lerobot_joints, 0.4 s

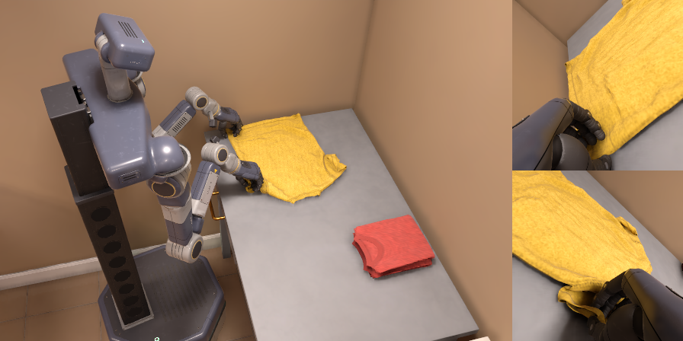R joints 35 5 -75 121 -21 -94 39, 381 -66 834, 0 0 -100, 100 -9 0, 3, tips 16 42 121, 21 59 124, 4 61 124, -12 60 122, -28 62 110. L joints -76 10 82 120 -4 -84 -18, 428 197 835, 1 6 -100, -99 11 -1, 20, tips 15 -30 124, 21 -64 125, 4 -66 125, -13 -67 122, -28 -69 109. Torso joints 546. Base. Camera -117 -1156 2180, 30 62 -73, 90 -43 0
{"right_j1.pos": 35.2, "right_j2.pos": 4.5, "right_j3.pos": -74.6, "right_j4.pos": 120.6, "right_j5.pos": -21.3, "right_j6.pos": -93.8, "right_j7.pos": 38.9, "right_grip.pos": 4, "right_thumb_x.pos": 16.1, "right_thumb_y.pos": 41.8, "right_thumb_z.pos": 120.9, "right_index_x.pos": 21.2, "right_index_y.pos": 59.1, "right_index_z.pos": 123.8, "right_middle_x.pos": 3.9, "right_middle_y.pos": 61.3, "right_middle_z.pos": 123.7, "right_ring_x.pos": -12.4, "right_ring_y.pos": 60.0, "right_ring_z.pos": 121.6, "right_little_x.pos": -27.5, "right_little_y.pos": 61.9, "right_little_z.pos": 109.7, "left_j1.pos": -76.3, "left_j2.pos": 10.3, "left_j3.pos": 82.0, "left_j4.pos": 120.3, "left_j5.pos": -3.9, "left_j6.pos": -84.5, "left_j7.pos": -17.5, "left_grip.pos": 21, "left_thumb_x.pos": 15.2, "left_thumb_y.pos": -30.0, "left_thumb_z.pos": 123.8, "left_index_x.pos": 20.8, "left_index_y.pos": -64.4, "left_index_z.pos": 124.7, "left_middle_x.pos": 4.0, "left_middle_y.pos": -66.1, "left_middle_z.pos": 125.1, "left_ring_x.pos": -12.7, "left_ring_y.pos": -66.7, "left_ring_z.pos": 121.8, "left_little_x.pos": -27.6, "left_little_y.pos": -68.8, "left_little_z.pos": 108.9, "t1.pos": 545.6, "forward.pos": 0.0, "left.pos": 0.0, "turn_left.pos": 0.0}

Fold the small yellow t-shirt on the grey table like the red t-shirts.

{"right_j1.pos": 35.1, "right_j2.pos": 4.7, "right_j3.pos": -74.5, "right_j4.pos": 120.4, "right_j5.pos": -21.0, "right_j6.pos": -93.9, "right_j7.pos": 39.1, "right_grip.pos": 18, "right_thumb_x.pos": 14.7, "right_thumb_y.pos": 30.2, "right_thumb_z.pos": 124.4, "right_index_x.pos": 21.1, "right_index_y.pos": 63.8, "right_index_z.pos": 125.2, "right_middle_x.pos": 3.9, "right_middle_y.pos": 63.9, "right_middle_z.pos": 125.1, "right_ring_x.pos": -12.4, "right_ring_y.pos": 64.0, "right_ring_z.pos": 121.6, "right_little_x.pos": -27.6, "right_little_y.pos": 66.0, "right_little_z.pos": 109.6, "left_j1.pos": -75.9, "left_j2.pos": 10.6, "left_j3.pos": 81.7, "left_j4.pos": 119.8, "left_j5.pos": -4.3, "left_j6.pos": -84.6, "left_j7.pos": -17.8, "left_grip.pos": 0, "left_thumb_x.pos": 16.2, "left_thumb_y.pos": -40.8, "left_thumb_z.pos": 120.8, "left_index_x.pos": 20.7, "left_index_y.pos": -59.0, "left_index_z.pos": 123.4, "left_middle_x.pos": 4.0, "left_middle_y.pos": -62.2, "left_middle_z.pos": 123.7, "left_ring_x.pos": -12.7, "left_ring_y.pos": -61.2, "left_ring_z.pos": 121.9, "left_little_x.pos": -27.6, "left_little_y.pos": -63.3, "left_little_z.pos": 108.9, "t1.pos": 545.2, "forward.pos": 0.1, "left.pos": 0.1, "turn_left.pos": 0.0}
